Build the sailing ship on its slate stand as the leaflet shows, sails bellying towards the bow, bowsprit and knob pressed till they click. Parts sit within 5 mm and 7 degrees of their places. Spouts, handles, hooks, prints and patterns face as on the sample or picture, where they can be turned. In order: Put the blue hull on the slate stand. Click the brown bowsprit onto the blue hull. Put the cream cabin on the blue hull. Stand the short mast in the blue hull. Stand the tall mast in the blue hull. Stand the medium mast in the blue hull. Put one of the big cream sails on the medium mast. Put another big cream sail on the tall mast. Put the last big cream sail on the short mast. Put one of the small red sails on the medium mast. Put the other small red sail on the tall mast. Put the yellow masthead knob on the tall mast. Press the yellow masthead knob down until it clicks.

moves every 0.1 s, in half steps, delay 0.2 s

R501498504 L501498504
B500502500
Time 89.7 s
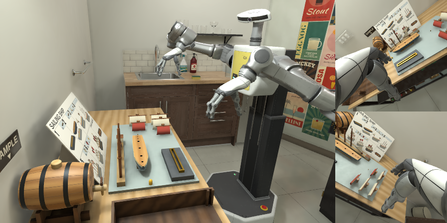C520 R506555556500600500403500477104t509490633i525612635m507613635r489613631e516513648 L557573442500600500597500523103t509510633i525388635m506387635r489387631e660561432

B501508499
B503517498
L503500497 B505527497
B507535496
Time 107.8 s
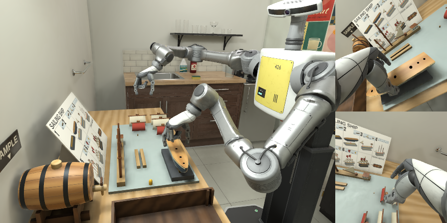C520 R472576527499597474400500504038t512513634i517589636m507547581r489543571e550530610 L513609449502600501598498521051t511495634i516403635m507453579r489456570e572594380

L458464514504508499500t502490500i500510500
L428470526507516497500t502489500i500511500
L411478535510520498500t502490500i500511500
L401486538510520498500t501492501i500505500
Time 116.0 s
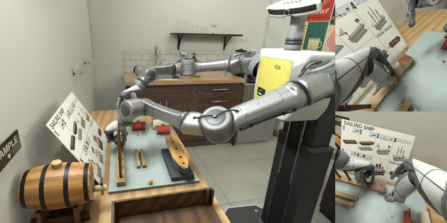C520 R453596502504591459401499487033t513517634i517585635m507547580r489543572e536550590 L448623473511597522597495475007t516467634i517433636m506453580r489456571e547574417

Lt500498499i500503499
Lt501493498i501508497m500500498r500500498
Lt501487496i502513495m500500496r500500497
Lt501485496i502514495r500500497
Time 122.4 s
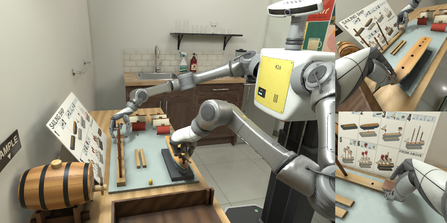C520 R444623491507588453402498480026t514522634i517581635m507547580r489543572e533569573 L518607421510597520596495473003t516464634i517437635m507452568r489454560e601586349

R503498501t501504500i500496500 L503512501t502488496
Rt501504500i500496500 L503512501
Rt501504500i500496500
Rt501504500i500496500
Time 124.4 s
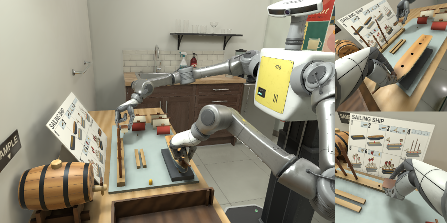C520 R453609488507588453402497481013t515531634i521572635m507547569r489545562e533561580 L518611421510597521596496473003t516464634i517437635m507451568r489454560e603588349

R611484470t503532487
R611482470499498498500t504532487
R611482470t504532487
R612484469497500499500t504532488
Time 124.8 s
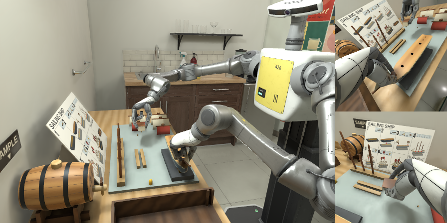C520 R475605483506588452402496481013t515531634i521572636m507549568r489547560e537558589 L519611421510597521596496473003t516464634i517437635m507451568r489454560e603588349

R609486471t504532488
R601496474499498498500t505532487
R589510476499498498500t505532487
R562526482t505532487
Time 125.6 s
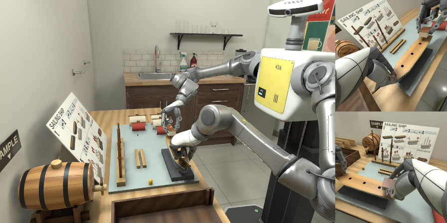C520 R508607474507587451402497481013t515531634i521572636m507549568r489547560e540564591 L519611421510597520596496473003t516464634i517437635m507451568r489454560e603588349

hold
hold
R501500502503504497500 L501500502t503480493i503519493m500500501r500500501
R501502502505510496500 L501502502t504469487i505529487
R501504502507514495500 Lt505467485i506531485
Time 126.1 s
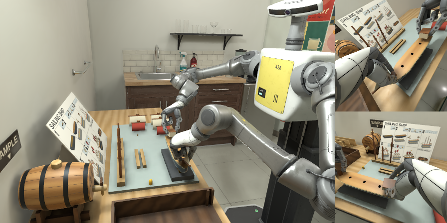C520 R508607474507587451402497480013t515531634i521572636m507549568r489547560e541564591 L519611421510597520596496473003t516464634i517437635m507451568r489454560e603588349

R503504501509514495500t507532487i501467486 Lt505467485
R503506501t508532487 Lt505467485
R503508501504504499500t508533487 Lt505467485m500500499r500500499
R503510503t508533487i504468487 Lt504467485
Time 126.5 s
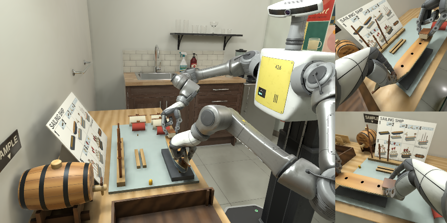C520 R508609474506589454401501489013t515531634i520572635m507549568r489547560e539565588 L518611421510597520596496473002t516463634i517438635m507451568r489454561e603588349

R501516504t508533487 Lt504470487i505528486
R501520502t508533487 Lt503477491i504522491r500499500
R500516500t508533487i502467486 Lt504477491
R503510501t508533487 Lt503476491
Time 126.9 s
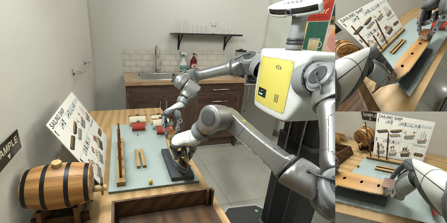C520 R508610475506589456400502491013t515531634i520572635m507549568r489547560e539565587 L519611421510597520596496473002t516463634i517438635m507451568r489454560e603588349

Rt509533487 Lt504476491i504523490
R503504503t508533487i503468487 Lt504475490i504524489
R503500503t509533487 Lt504475490
Rt509533487 Lt504475490
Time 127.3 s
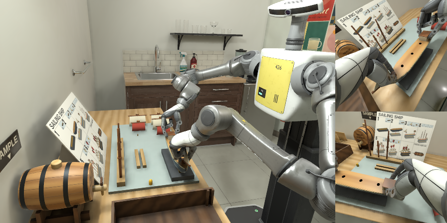C520 R508611474506589455400502490013t515531634i518572635m507549568r489547560e539566587 L518611421510597521596496473002t516463634i517438636m507451568r489453560e603588349

R503500501500500500500t509533487 Lt504475490
Rt509533487 Lt504474490i503525489
Rt509533487 Lt504473490
Rt509533487 Lt504473489i503526488
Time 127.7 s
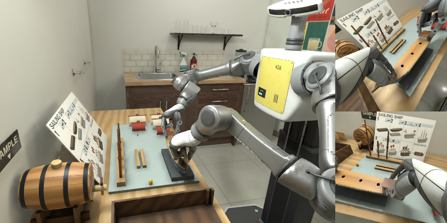C520 R508611474506589455400502490013t515531634i520572635m507549568r489547560e539566587 L518611421510597521596496473002t516463634i519438635m507451568r489453560e603588349

Rt509533487 Lt504472488i504526488
Rt510533487 L503498501500498500500t505471488i504527487
R501500502500496500500t510533487 L502498499500496500500t505471488i504528487
R500500500500494500500t510533487 L502498499503492501500t505470487
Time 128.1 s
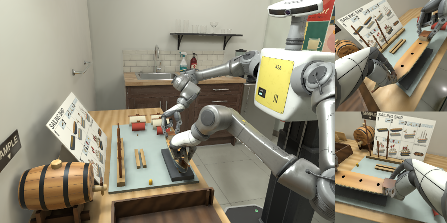C520 R508611474506589455400502490013t515531634i520572635m507549568r489547560e539566587 L518611421510597520596496473002t516463634i519438636m507451568r489453560e603588349

Rt510533487 L502502499t505470487
R503502501t510533487 L503506501t505473489i505526489
R503502501500498500500t510533487 L503508501t504476491i504522491
Rt510533487 L503510501t505473489i505525489
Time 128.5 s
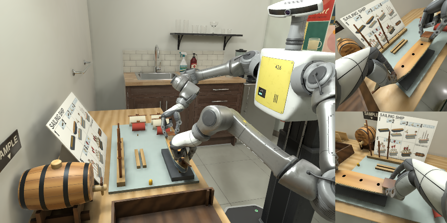C520 R508611474507589456401502488013t515531634i519572635m507549568r489547560e539566587 L518611421509597522597497477002t516463634i517438635m507451567r489453560e604589349

Rt510533487 L501512502t505470487i506528486
Rt511533487 L501516502t505467485i506531484
Rt511533487 Lt505467485
Rt511533487 L502512499t505467485i506530485
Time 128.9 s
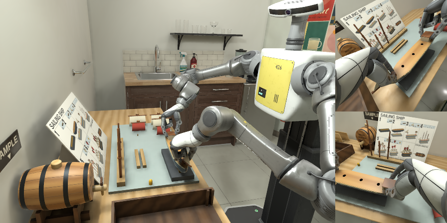C520 R508611474507589456401501487013t515531634i519572635m507549568r489547560e539566587 L518611421508597522597497477002t516463634i517438635m507451567r489453560e604589350

Rt511533487 L502504499t506467485
Rt511533487 L503498501
Rt511533487 L503498501
Rt511533487
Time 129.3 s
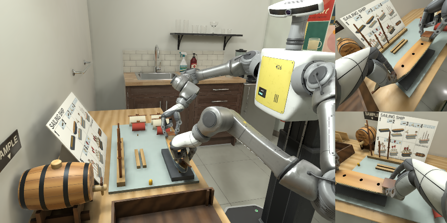C520 R508611474507589456401501487013t515531634i520572635m507549568r489547560e539566587 L518612421508597522597497477002t516463634i517438635m507451567r489453560e604589350

Rt512533487
Rt512533487 Lt505470487i505528487
Rt512533487 Lt504476491i504522491
Rt512533487
Rt512533487 Lt503482494i502517494
Rt512533487 Lt501494498i500506498
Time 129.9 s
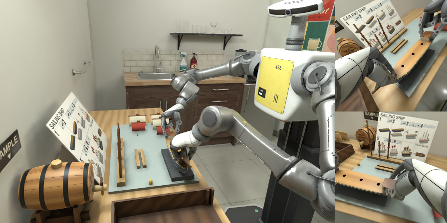C520 R508611474507589456401502487013t515531634i519572635m507549568r489547560e539566587 L518611421509597522597497477002t516463634i519438636m507451567r489453560e604589350

Rt512533487 L501500502t500501500i499500500
Rt513533487
Rt513533487 L503496501i499500500
Rt513533487 L503486501t500500499i500499500
Rt513533487 L502476499t500502499i500497499
Rt513533487 L500468500t499506500i499493499m500501503r500502503
Rt513533486 L501464502t499508501i499490499m500501505r500503507
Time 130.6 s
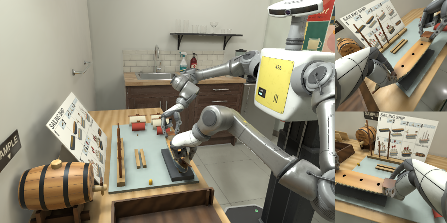C520 R508611474507589456401502487013t515531634i519572635m507549568r489547560e539566588 L519611421509597522597497477006t516465634i518435636m507451567r489453560e604589349

Rt513533486 L501474502t499505501i499493500m500501509r500503507
Rt514533486 L503490501i499497500r500501506
Rt514533487 Lm500500506r500501504
Rt514532487 Lm500501503r500500503
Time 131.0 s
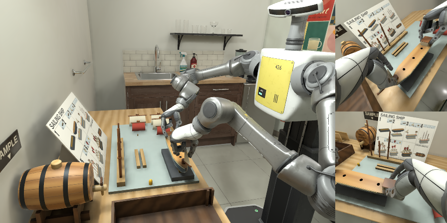C520 R508611474507589456401502487013t515531634i519572635m507549568r489547560e539566587 L518605421509597522597497477016t515472634i517426635m507453573r489456566e601586348

Rt514532487 L503496501m500500502r500500502
Rt514533487 L503482501m500500502
Rt514533487 L501462502
Rt514533487 L499436503
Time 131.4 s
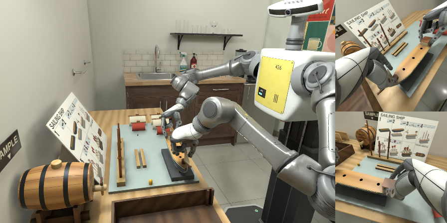C520 R508611474507589456401502487013t515531634i519572636m507549568r489547560e539566587 L519604421509597522597497477016t515473634i516426635m507454579r489456571e602586348

Rt514533487 L496416506498498501500
Rt514533487 L482406515494494502500
Rt515533487 L466408524491490504500
Rt515533487 L438434528487488505500
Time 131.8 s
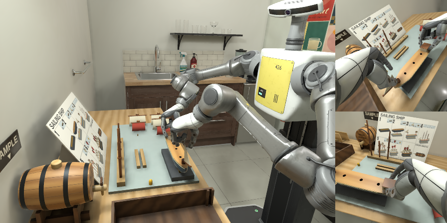C520 R508611474507589456401502487013t515531634i519572636m507549568r489547560e539566588 L518593421508597522597497478017t515473634i516426635m507453580r489456571e596579347

Rt515533487 L415464529485488506500
Rt515533486 L401492526485488506500
Rt515533486 L397508523488486507500
Rt515533486 L398518518488488507500
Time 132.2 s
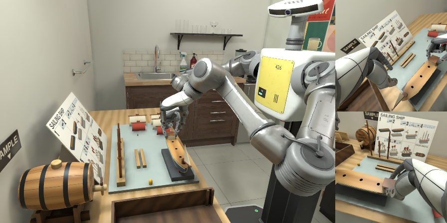C520 R508611474507589456401502487013t515531634i519572636m507549568r489547560e539566587 L506579425504599514599498485017t515473634i516426635m507453580r489456571e579570353

Rt515533486 L399524516488488507500
Rt515533487 L399528516488488507500
Rt515532487 L399530516488488509500
Rt515532487 L401532515488490509500
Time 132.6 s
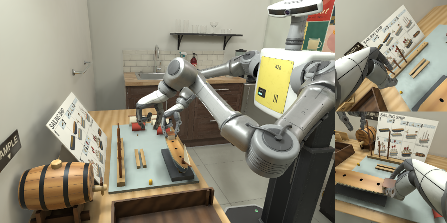C520 R508611474507589456401502487013t515531634i519572636m507549568r489547560e539566587 L484582429501600505600500494017t515472634i516426635m507453580r489456571e565568365

Rt515533486 L408536512488490509500
Rt515533487 L433550509491492505500
Rt515533487 L459562505495496504500
R504500499t515533487 L483562500
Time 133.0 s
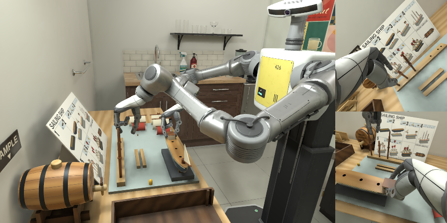C520 R508611475507589456401502487013t515531634i519572636m507549568r489547560e539566587 L463588431497600497600503502017t515472634i516426635m507453580r489456571e555566379

Rt515533487 L497548497
Rt515533487 L503528497
Rt515533487 L502510499
Rt515533487
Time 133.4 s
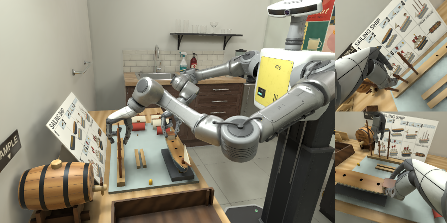C520 R508611474507589456401502487013t515531634i519572636m507549568r489547560e539566587 L457600432496600495600504503017t515472634i516426635m507453580r489456571e555571384

Rt515533487
Rt515533487
Rt515533487
Rt515533487
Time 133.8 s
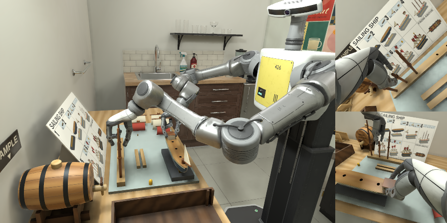C520 R508611474507589456401502487013t515531634i519572636m507549568r489547560e539566587 L457601432495600495600505503017t515472634i516426635m507453580r489456571e555572384

Rt515533487
Rt515533487
Rt515533487
Rt515533487 L504498499
Rt515533487
Rt515533487
Rt515533487
Rt515533487
Rt515533487
Rt515533487 L502502499t501496500i500503500
Rt515533487 L502508499t501495500i500505500e499500503
Rt515533487 L502514499t501495500e501502502
Rt515533487 L502516499t501496500i500505500e500504504
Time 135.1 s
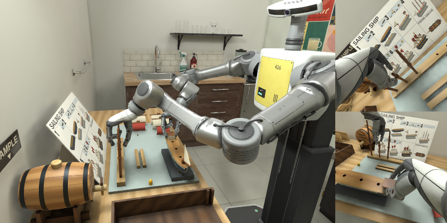C520 R508611474507589456401502487013t515531634i519572636m507549568r489547560e539566587 L457601432495600495600505503016t515472634i516426635m507453580r489456571e555572383

Rt515533487 L502512499t501496500i501505500
Rt515533487 Lt501496500i501505500
Rt515533487 Lt501496500i501505500
Rt515533487 L503498501t501496500i500505500
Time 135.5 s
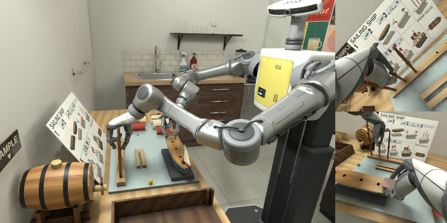C520 R508611474507589456401502487013t515531634i519572636m507549568r489547560e539565587 L457605432495600495600505503006t516466634i517432635m507453580r489456571e556573383

Rt515533487 Lt501496500i500505500
Rt515533487 Lt501496500i500505500
Rt515533487 Lt500497499i500503499
Rt515533487 Lt500493497i501507497m500500498r500500498
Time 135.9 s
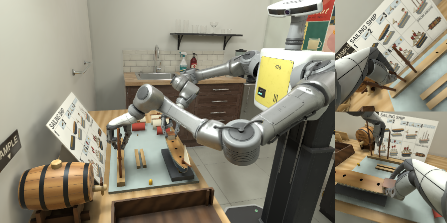C520 R508611474507589456401502487013t515531634i519572636m507549568r489547560e539565587 L457605432495600495600505503000t516462635i517438636m507453580r489456571e556573383

Rt515533487 Lt501489496i502511495m500500496r500500497
Rt515533487 Lt501489496r500500497
Rt515533487 Lt501489497m500500497r500500497
Rt515533487 Lt501489497m500500497r500500497
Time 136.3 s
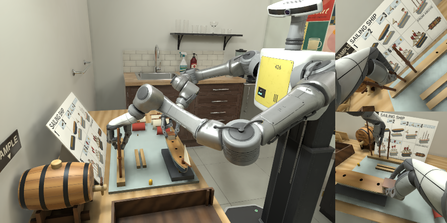C520 R508611474507589456401502487013t515531634i519572636m507549568r489547560e539565587 L457605432495600495600505503000t517461634i517439635m507453578r489456569e556573383

Rt515532487 Lt501489497m500500497r500500497
Rt515532487 L504492499t501489497m500500497r500499497
Rt515533487 L502478499t501489497m500500497r500499497
Rt515533487 L502464499t501489497m500500497r500499497
